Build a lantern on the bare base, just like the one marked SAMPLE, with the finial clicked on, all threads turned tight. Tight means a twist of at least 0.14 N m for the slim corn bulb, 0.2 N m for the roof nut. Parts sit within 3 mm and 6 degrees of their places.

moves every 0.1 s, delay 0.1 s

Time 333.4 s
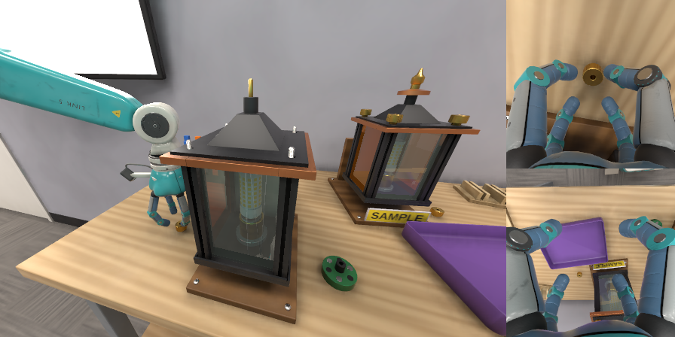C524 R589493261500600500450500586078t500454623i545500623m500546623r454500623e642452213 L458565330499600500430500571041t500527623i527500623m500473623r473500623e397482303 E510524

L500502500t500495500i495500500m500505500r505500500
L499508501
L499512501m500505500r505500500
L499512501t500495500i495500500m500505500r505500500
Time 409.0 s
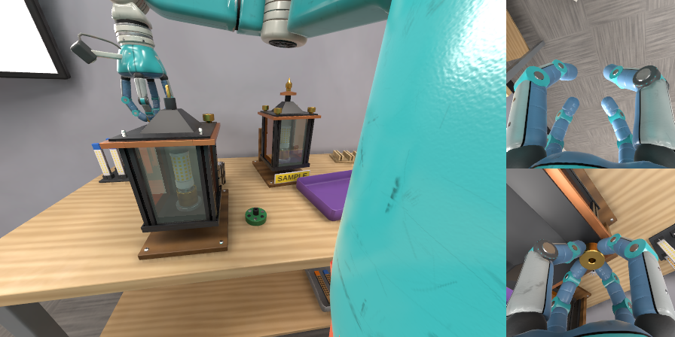C524 R446512348501600500504500600018t500484623i518500622m500515621r487500622e517465354 L414494187500600499559500419041t500527624i527500623m500472623r473500623e413448115 E443524

R496497498500550501500i469499480r529498478e499495499
R496497499500550501500t500521487i472499482m500475484r527499481
R496497500501544502500t500510495i486499494m500488494r513499493
R496497500501535502500t500499500i500500501m500499500r500500501
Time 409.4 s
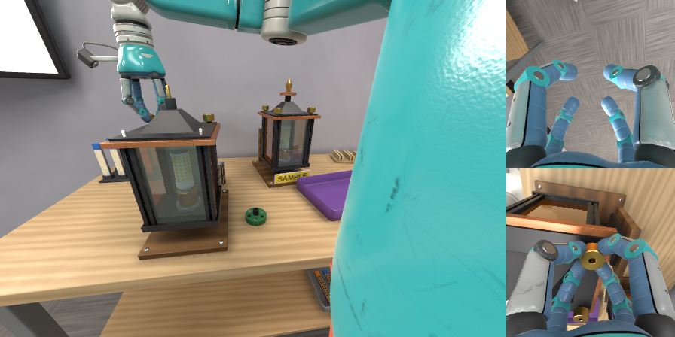C524 R445512348501600500567500575019t500484623i519500622m500516622r486500622e517464354 L414494187500600499559500419041t500527624i527500623m500472623r473500623e413448115 E443524

R497498501500523501500t500498500i502500500m500501500r499500500
R497498501t500497500i503500500m500502500r498500500
Rt500496499i504500499m500503499r498500498
Rt500493500i507500500m500507500r492500499
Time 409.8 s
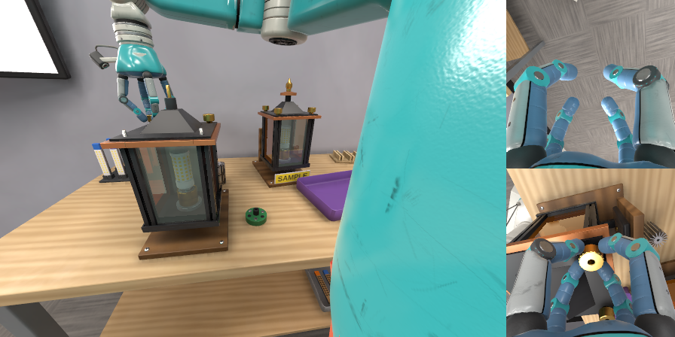C524 R445512348500600500577500564026t500481623i521500622m500520622r481500623e517464354 L414494187500600499559500419041t500527624i527500623m500472623r473500623e413448115 E443524

Rt500493500i504500500m500508500r491500499
Ri503500501m500506501r492500500
R501498499500498500500m500502501r496500501
R501498499500487500500r499500501
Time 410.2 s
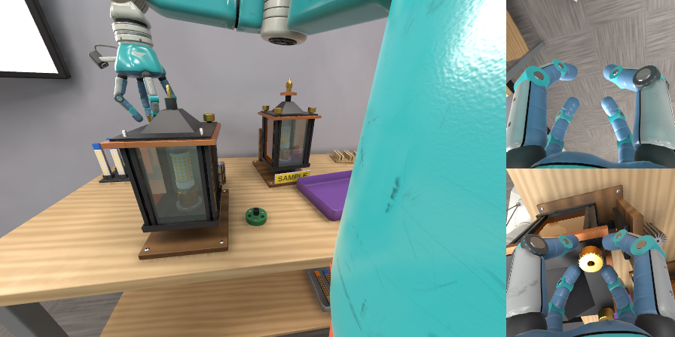C524 R445512348500600500576500565039t500474623i526500623m500527623r473500623e517464354 L414494187500600499559500419041t500527624i527500623m500472623r473500623e413448115 E443524

R501499500500475500500
R501499500500463500500r501500500
R500498500500454500500
R500497499500450500500e501500500
